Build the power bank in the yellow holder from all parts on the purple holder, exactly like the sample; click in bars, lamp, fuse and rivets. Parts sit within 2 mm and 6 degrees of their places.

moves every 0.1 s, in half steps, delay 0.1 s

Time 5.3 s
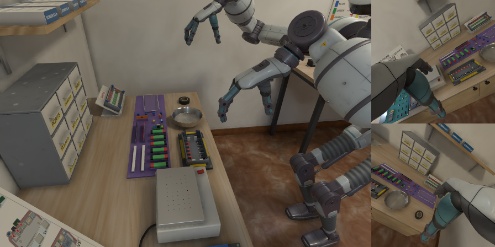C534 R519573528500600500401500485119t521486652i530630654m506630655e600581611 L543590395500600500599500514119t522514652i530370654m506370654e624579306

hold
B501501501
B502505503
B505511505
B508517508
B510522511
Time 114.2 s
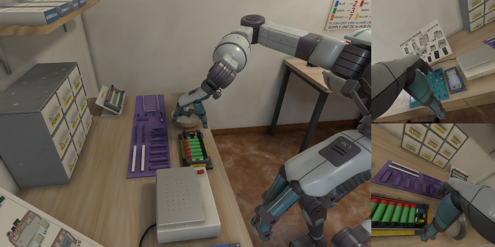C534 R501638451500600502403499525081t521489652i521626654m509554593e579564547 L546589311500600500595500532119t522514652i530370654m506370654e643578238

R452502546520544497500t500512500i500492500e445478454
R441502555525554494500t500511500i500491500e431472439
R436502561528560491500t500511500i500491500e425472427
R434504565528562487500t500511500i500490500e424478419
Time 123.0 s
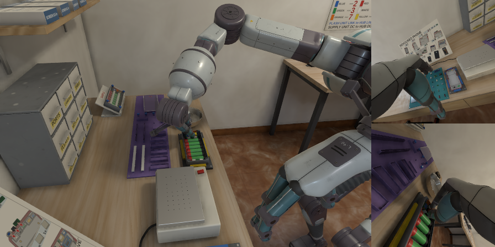C534 R504645445548586520480488597000t522545653i525570654m509556578e539548491 L546590311500600500595500532119t522514652i530370654m506370654e643579238

hold
R500502500
hold
hold
hold
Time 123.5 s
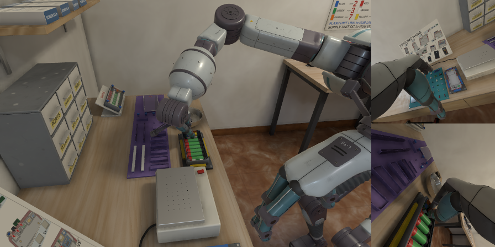C534 R504645445548586520480488597000t522545653i525570655m509556578e539548491 L546590311500600500595500532119t522514652i530370654m506370654e643579238

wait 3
Rt500503499i500497499
Rt500499500i500499500
Ri500501500
hold
Rt500499500i500501500
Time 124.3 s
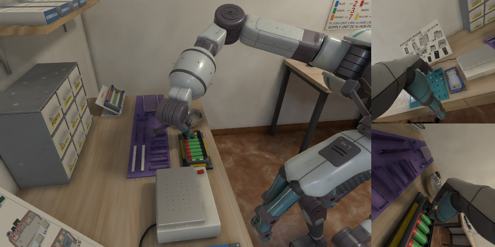C534 R504645445548586520480488597000t522544653i525571655m509556578e539548491 L546590311500600500595500532119t522514652i530370654m506370654e643579238

Ri500502500
Rt501498500
Rm500500502
Rt500499500i500501500m500499506
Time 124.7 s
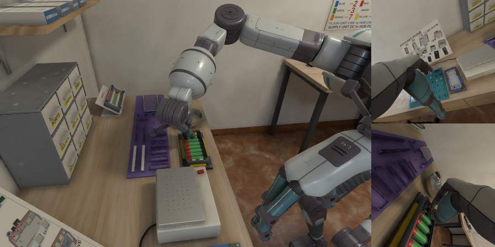C534 R504645445548586520480488597002t522542653i525573655m509556578e539548491 L546590311500600500595500532119t522514652i530370654m506370654e643579238

Rt499499500i499501500m500499505
R500492500i499501500m500499508
R500480500i499501500m500501505
R503468500m500502505
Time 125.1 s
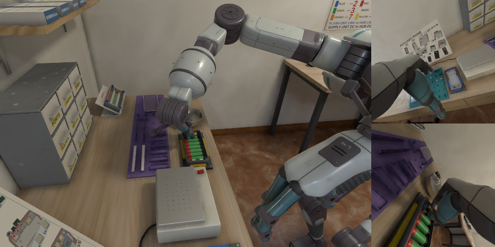C534 R504644445548586520480488597003t522541653i524574655m509555587e539548491 L546590311500600500595500532119t522514652i530370654m506370654e643579238

R508466501m500500503e509478508
R508472501m500500502e506482505
Rm500498503e504488502
hold
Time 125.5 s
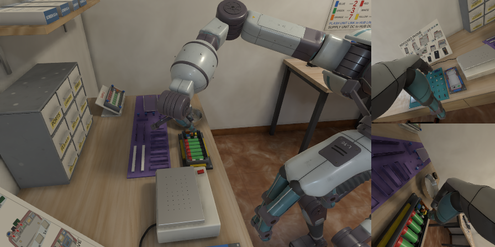C534 R505638445547586520480489597003t522541653i524575655m509555591e541544492 L546589311500600500595500532119t522514652i530370654m506370654e643578238

R500502500
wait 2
Ri500501500
Rt499494501i499509502
Rt499478503i498526503
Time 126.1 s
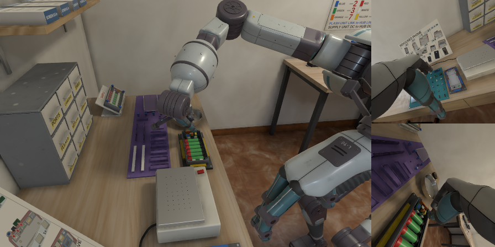C534 R505638445548586520480488597003t522541653i524575655m509554593e541544492 L546590311500600500595500532119t522514652i530370654m506370654e643579238

Rt500460502i498542501
Rt501458499i499541497
Rt501467495i500527494
hold
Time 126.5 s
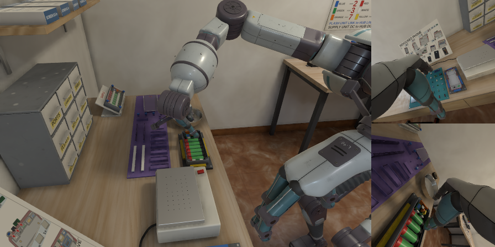C534 R505638445548586520480488597061t521504656i521617656m509554593e541544492 L546590311500600500595500532119t522514652i530370654m506370654e643579238

hold
hold
hold
R492500509501500504500t500507501i500499500
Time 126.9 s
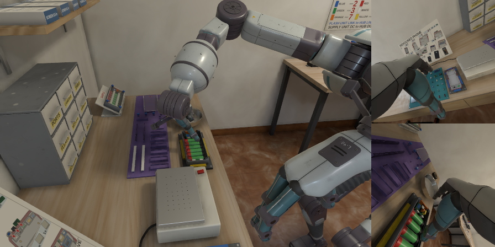C534 R505638445548586520480488597082t522487652i522624655m509554593e541544492 L546590311500600500595500532119t522514652i530370654m506370654e643579238

R481498522500500510500t500510502i500496500
R462498543499502518500t500512501i500493499
R447498563498506527500t499511500i499494498
R433500578497506532500t499511500e525494549
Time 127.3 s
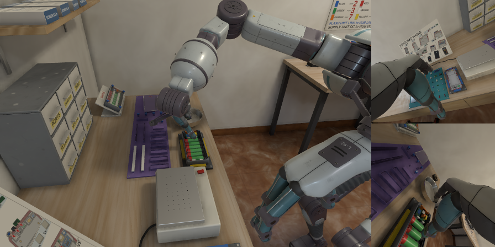C534 R501638449542589520481487597069t522496653i522616656m509554593e542544496 L546590311500600500595500532119t522514652i530370654m506370654e643579238

R427500583498506537500t500511500i500495499
R424498585499506538500t500509498i500493500
R425500584502508539500t501510492i500490496e527518555
R430506580502506536500t502511485i501490490e523534553
